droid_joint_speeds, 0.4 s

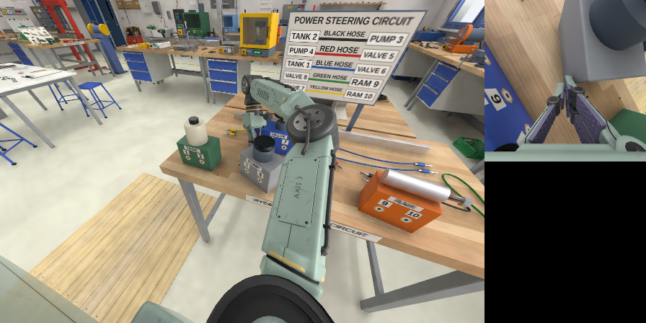R joints 6 113 -112 56 128 -114 -16, 741 172 59, -41 -24 -88, -83 49 26, 1. Torso joints 586. Base. Head 22 42. Camera 235 31 471, 68 27 -68, 37 -93 0

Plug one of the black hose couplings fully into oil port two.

[-0.03, 0.01, 0.03, 0.06, -0.04, -0.01, -0.07, 0.96, 0.000, 0.000, 0.000, 0.000, 0.00, 0.00]
